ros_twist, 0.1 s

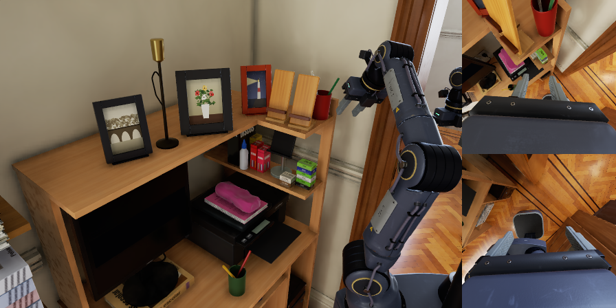R 420 -202 505, 0 0 -100, 0 -100 0, 110. L 390 166 647, 52 19 -83, 7 -98 -18, 42. Camera -558 597 1034, 88 -7 -48, -9 -100 -1

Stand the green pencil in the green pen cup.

right_twist: {linear: {x: 0.000, y: 0.000, z: 0.000}, angular: {x: 0.00, y: 0.00, z: 0.00}}
right_gripper: {position: 0.110}
left_twist: {linear: {x: 0.084, y: -0.049, z: 0.084}, angular: {x: 0.31, y: -0.66, z: -0.01}}
left_gripper: {position: 0.042}
